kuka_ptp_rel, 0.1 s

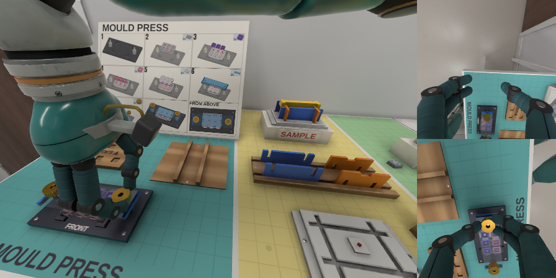R joints 83 18 -75 93 77 -88 -65, 360 77 51, 0 0 -100, -91 41 0, 16, tips 0 -16 145, 12 17 146, -12 17 146. L joints 62 77 -49 99 -92 93 15, 451 367 139, 0 0 -100, 94 -35 0, 50, tips 0 34 146, 12 -33 146, -12 -32 146. Torso joints 487. Base. Head -12 34. Camera 195 -17 242, 81 -17 -57, -20 -98 0

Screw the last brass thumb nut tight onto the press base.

R: PTP_REL {A1 -0.67, A2 -0.22, A3 0.72, A4 0.09, A5 -0.67, A6 -0.82, A7 12.94}
R: GRIP(1.3)
L: PTP_REL {A1 0.00, A2 -0.01, A3 0.00, A4 -0.05, A5 0.00, A6 -0.01, A7 -0.04}
L: GRIP(49.9)
